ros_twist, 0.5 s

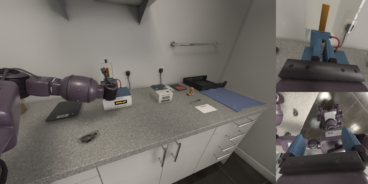R 452 85 532, 0 0 -100, 0 -100 0, 94. L 678 492 187, 72 70 0, 70 -72 0, 10. Camera 230 42 411, 79 41 -45, 46 -89 0

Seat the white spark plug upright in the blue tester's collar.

right_twist: {linear: {x: 0.000, y: 0.000, z: 0.000}, angular: {x: 0.00, y: 0.00, z: 0.00}}
right_gripper: {position: 0.094}
left_twist: {linear: {x: 0.006, y: 0.011, z: -0.001}, angular: {x: 0.00, y: 0.00, z: 0.00}}
left_gripper: {position: 0.000}
